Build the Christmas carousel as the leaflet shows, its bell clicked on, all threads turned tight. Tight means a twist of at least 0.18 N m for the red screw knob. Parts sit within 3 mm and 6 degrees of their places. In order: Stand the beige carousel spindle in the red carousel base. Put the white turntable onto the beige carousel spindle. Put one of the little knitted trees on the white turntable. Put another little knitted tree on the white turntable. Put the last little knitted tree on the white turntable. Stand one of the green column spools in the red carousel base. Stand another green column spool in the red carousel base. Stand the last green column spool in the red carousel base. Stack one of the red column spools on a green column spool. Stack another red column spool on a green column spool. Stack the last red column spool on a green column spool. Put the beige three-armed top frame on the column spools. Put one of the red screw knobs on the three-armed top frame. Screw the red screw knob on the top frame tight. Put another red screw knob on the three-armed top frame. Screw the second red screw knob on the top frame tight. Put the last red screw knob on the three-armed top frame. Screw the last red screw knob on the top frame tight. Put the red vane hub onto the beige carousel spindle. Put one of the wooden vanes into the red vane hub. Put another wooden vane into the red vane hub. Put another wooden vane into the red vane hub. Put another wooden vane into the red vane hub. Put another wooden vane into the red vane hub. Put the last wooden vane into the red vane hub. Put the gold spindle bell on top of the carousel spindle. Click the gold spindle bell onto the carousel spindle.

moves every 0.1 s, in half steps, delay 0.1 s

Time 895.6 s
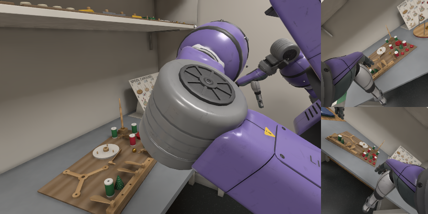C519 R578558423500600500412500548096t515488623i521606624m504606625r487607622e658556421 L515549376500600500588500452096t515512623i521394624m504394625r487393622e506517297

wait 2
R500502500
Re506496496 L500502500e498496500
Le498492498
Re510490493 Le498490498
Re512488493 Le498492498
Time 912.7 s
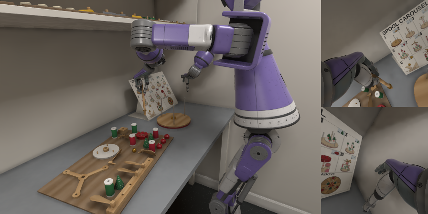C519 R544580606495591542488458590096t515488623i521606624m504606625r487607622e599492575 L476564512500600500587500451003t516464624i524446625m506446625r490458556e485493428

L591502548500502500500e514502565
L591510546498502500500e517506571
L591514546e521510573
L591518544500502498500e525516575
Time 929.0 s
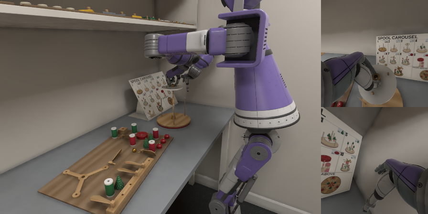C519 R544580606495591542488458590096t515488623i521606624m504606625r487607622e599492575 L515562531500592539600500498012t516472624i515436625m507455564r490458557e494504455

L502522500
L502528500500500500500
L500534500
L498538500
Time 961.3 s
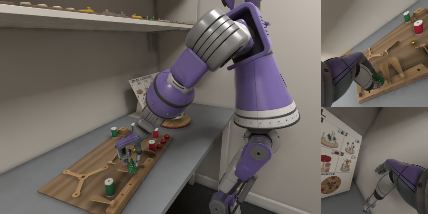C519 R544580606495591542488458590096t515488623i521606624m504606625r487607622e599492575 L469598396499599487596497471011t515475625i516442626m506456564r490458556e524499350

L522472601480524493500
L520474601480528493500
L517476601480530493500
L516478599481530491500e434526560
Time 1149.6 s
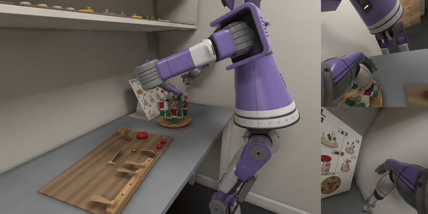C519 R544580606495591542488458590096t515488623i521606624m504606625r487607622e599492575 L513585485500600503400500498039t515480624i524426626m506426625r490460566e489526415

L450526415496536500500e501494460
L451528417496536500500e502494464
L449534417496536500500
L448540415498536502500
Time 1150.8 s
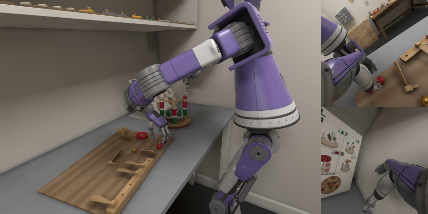C519 R544580606495591542488458590096t515488623i521606624m504606625r487607622e599492575 L492608448500600500413500548039t515480624i524426626m506426625r490460566e492529402

L500518502e499502510
L502536502
L502542500
L500538500
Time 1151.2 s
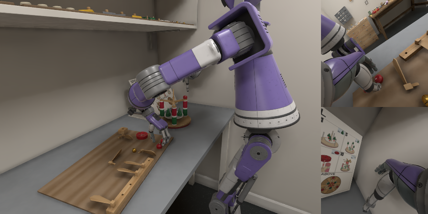C519 R544580606495591542488458590096t515488623i521606624m504606625r487607622e599492575 L492614448500600500412500548039t515480624i524426626m506426625r490460566e492531404

L500522500
hold
hold
hold
Lt500495500i500506500m500505500
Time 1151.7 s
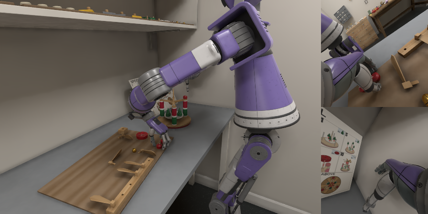C519 R544580606495591542488458590096t515488623i521606624m504606625r487607622e599492575 L492617448500600500412500548039t515480624i524426626m506426625r490460566e493532405

hold
Lt500495500i500506500m500505500
Lt500495500i500506500m500505500
Lt500496500i500506500m500505500
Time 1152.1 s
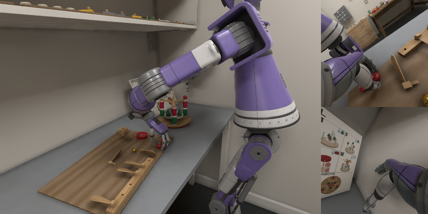C519 R544580606495591542488458590096t515488623i521606624m504606625r487607622e599492575 L492617448500600500412500548027t515474625i524433626m506432625r490460566e493532405

Lt500495500i500506500m500505500
Lt500500499i500501500m500505500
Lt500495499i499503499m500501499
Lt501489497i499505498m500503498r500500497
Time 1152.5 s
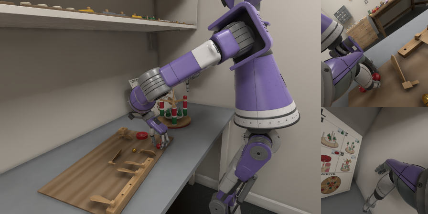C519 R544580606495591542488458590096t515488623i521606624m504606625r487607622e599492575 L492617448500600500412500548023t515474624i524436626m506436626r490460566e493532405

Lt501484496i499507498m500504498
L500494500t501486496m500505498r500500497
L500482500i499508498m500506498r500500497
L500474500
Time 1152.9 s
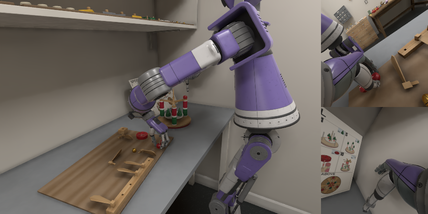C519 R544580606495591542488458590096t515488623i521606624m504606625r487607622e599492575 L492615448500600500413500548021t515471624i524436626m507435625r490460562e492532404

L500472500r500500497
L502468506
L505460516r500499497
L510450531
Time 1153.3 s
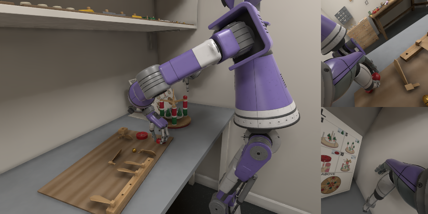C519 R544580606495591542488458590096t515488623i521606624m504606625r487607622e599492575 L493608450500600500412500548021t515472624i524437626m507435625r490460559e491529403

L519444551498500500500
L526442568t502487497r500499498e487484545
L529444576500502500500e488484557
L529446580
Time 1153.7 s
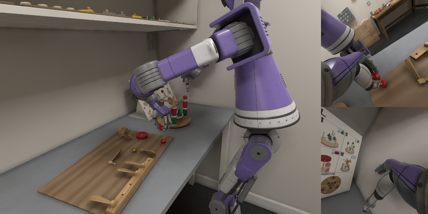C519 R544580606495591542488458590096t515488623i521606624m504606625r487607622e599492575 L498595464499600500413499549021t515472624i524437626m507435625r490458556e489525412

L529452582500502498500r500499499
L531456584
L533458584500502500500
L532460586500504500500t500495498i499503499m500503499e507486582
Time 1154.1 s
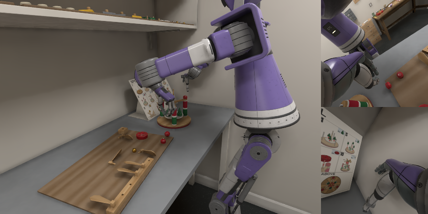C519 R544580606495591542488458590096t515488623i521606624m504606625r487607622e599492575 L504585482500600499414500550003t517460621i523444624m506441623r490457556e489524428

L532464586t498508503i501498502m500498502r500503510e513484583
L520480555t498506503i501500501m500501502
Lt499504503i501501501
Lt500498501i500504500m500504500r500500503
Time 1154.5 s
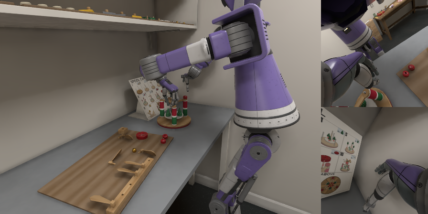C519 R544580606495591542488458590096t515488623i521606624m504606625r487607622e599492575 L509580494500600499414501551007t515465624i524444625m506441625r490460565e491522440

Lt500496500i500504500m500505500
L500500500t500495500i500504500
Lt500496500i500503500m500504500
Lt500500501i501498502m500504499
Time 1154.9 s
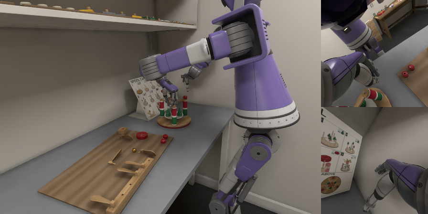C519 R544580606495591542488458590096t515488623i521606624m504606625r487607622e599492575 L509580494500600499414500551000t515460624i524448625m506447625r490460566e491522439

Lt499514503i501481504m499510490
Lt499531503i499465503m499514471
Lt501538500i493457498m499509459
Lt501537496i493468496m501499463
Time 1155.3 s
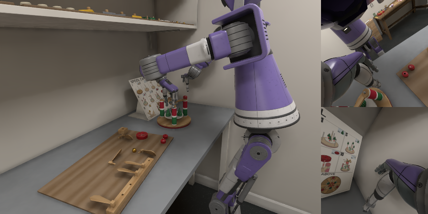C519 R544580606495591542488458590096t515488623i521606624m504606625r487607622e599492575 L509580494500600499414500551034t515487628i523414629m505462595r490460566e491522439

Lt500525495i495480495m501495479
Li496489497
Li497495498
hold
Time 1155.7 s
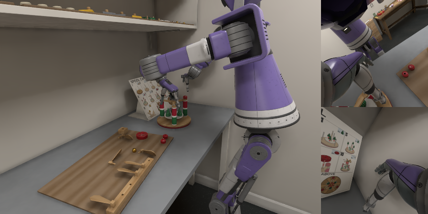C519 R544580606495591542488458590096t515488623i521606624m504606625r487607622e599492575 L509580494500600499414500551071t515511623i516395624m506457575r490460566e491522439

hold
hold
L500488494504486504500t500492502i499508502
L497478488509470509500t500486502i499511502
L495486480511466511500t501484501i500513501
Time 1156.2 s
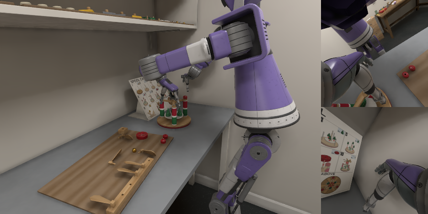C519 R544580606495591542488458590096t515488623i521606624m504606625r487607622e599492575 L508578493496600502409496541061t515505624i515401625m506457574r490460566e489521434

L494500476511466511500t500488500i500512500
L497508478511466511500t500490500i500510500
L497510482513466509500t500488500i500511500
L497512482513466509500t500487500i500511500
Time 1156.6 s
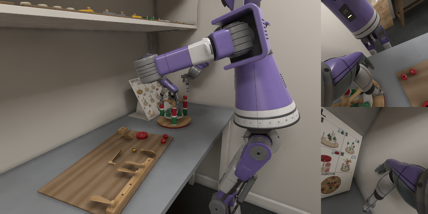C519 R544580606495591542488458590096t515488623i521606624m504606625r487607622e599492575 L507578489486599508402485516038t515489625i515416626m506457574r490460566e487522420

L497514482511466511500t500496500i500507500
L497514486511466511500t500497499i500504499m500500499r500500499e501498450
L497512488511466511500t500501500i500502500m500499500r500499500
L499512488511468509500t500497500i500503500
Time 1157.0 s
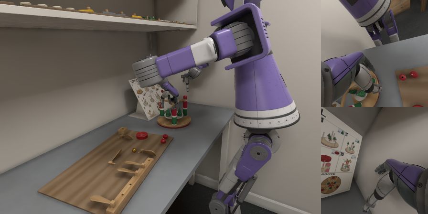C519 R544580606495591542488458590096t515488623i521606624m504606625r487607622e599492575 L506581486474596511404476488028t515483624i515424625m506457574r490460566e488522409

L499512488513468509500t500498500i500503500
L499514486511466511500t501492499i501509499m500500498r500500498
L497514488511466511500t500499500i500501500m500501500r500501500
L499514490511466511500m500500501
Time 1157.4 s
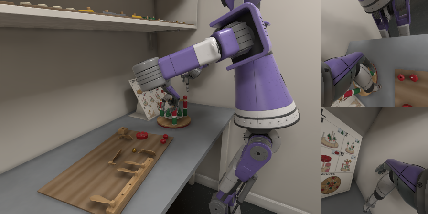C519 R544580606495591542488458590096t515488623i521606624m504606625r487607622e599492575 L505584483464593511412470462020t516478624i516429625m506457573r490460565e490523400

L499514490511466511500r500500501
L499514490513468511500
L499514492513468511500
L499512492511466511500
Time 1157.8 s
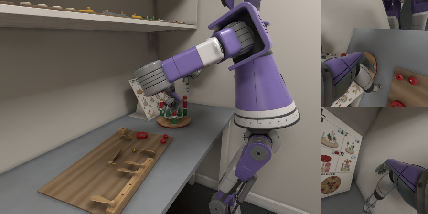C519 R544580606495591542488458590096t515488623i521606624m504606625r487607622e599492575 L504587481453588508428467439025t515480624i515426625m506456575r490460566e493526393

L499512492511466511500
L499514492511466511500
L497516492511466511500
L497514492511466511500
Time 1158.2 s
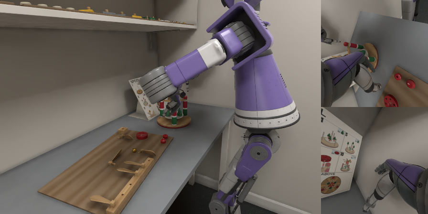C519 R544580606495591542488458590096t515488623i521606624m504606625r487607622e599492575 L504590479445583501450468420025t515480624i515426625m506456575r490460566e496531390

L500514494511466511500
L500516494511466513500
L500516494511468513500
L498516494511468511500
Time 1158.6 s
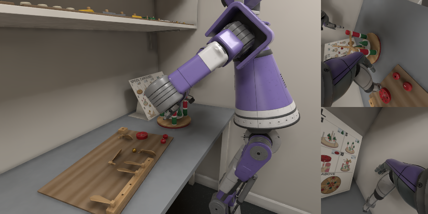C519 R544580606495591542488458590096t515488623i521606624m504606625r487607622e599492575 L503593477438578493475471408025t515480624i515426625m506456575r490460566e501539389

L498516494511466511500
L497516492511466513500e521534511
L500518494511466513500
L498518494511466511500
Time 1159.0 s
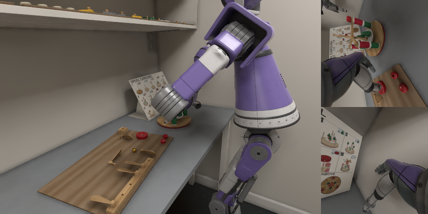C519 R544580606495591542488458590096t515488623i521606624m504606625r487607622e599492575 L503597475435574482502478402025t515480624i515426625m506456575r490460566e506546392

L498520494511466511500
L498520494511466511500
L498520494511466511500
L498522494511466513500
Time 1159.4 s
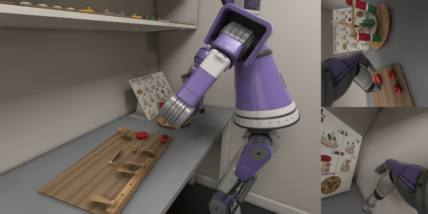C519 R544580606495591542488458590096t515488623i521606624m504606625r487607622e599492575 L502601473435570471529488405025t515480624i515426625m506456575r490460566e512555395

L498526496511466513500
L498528496511468511500e526530526
L498530498509470509500e524526529
L500520498505482508500
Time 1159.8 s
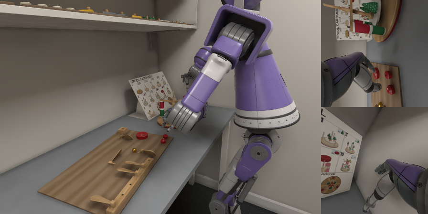C519 R544580606495591542488458590096t515488623i521606624m504606625r487607622e599492575 L501607472438567460552498415025t515480624i515426625m506456575r490460566e518562401

L500506500502494504500
hold
hold
L500516500
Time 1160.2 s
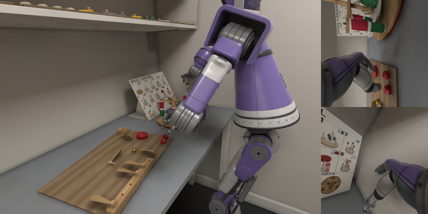C519 R544580606495591542488458590096t515488623i521606624m504606625r487607622e599492575 L501608472438567459555500416025t515480624i515426625m506456575r490460566e519562401

L500534500
L500542502500500498500
L500538502
L500522500
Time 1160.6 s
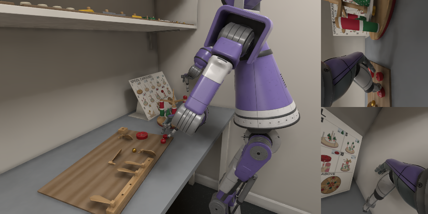C519 R544580606495591542488458590096t515488623i521606624m504606625r487607622e599492575 L501616472438567459555500416025t515480624i515426625m506456575r490460566e521564402

L500508500500500500500
L500500500
hold
hold
L500500500
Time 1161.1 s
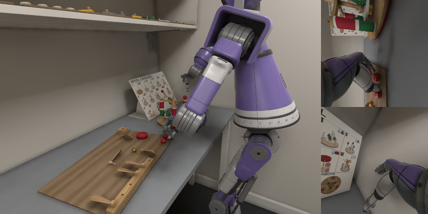C519 R544580606495591542488458590096t515488623i521606624m504606625r487607622e599492575 L501616472438567459555500416025t515480624i515426625m506456575r490460566e521564402

Lt500494500i500505500
hold
Li500505500
Lt500495500i500505500
Lt500496500i500505500
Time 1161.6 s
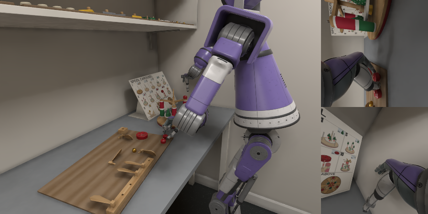C519 R544580606495591542488458590096t515488623i521606624m504606625r487607622e599492575 L502617472438567459555500416015t515474624i515432626m506456575r490460566e521564402

Lt500496500i500505500
Lt500498499i500503499
Lt501492498i501508498m500500498r500500498
Lt501487496i502513496m500500497r500500497
Lt501486496i502513496m500500497r500500497
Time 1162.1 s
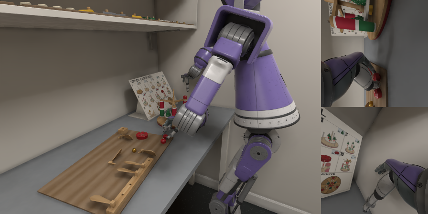C519 R544580606495591542488458590096t515488623i521606624m504606625r487607622e599492575 L502617472438567459555500416013t515473624i516434625m506456574r490460565e521564402

L500492500t501485496i502514496m500500497r500500497
L500480500m500500497r500500497
L500472500m500500497r500500497
L500470500m500500497r500500497
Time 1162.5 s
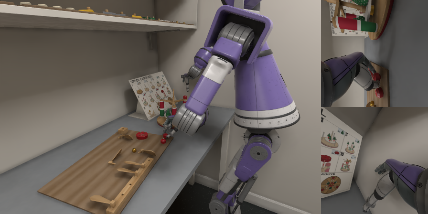C519 R544580606495591542488458590096t515488623i521606624m504606625r487607622e599492575 L502614472438567459555500416012t515472624i516435625m506456570r490460561e521564402

L492466497504498498500e484488495
L478460493512492493500m500500497r500499497
L463462486519488491500
L455472481525486488500m500500497
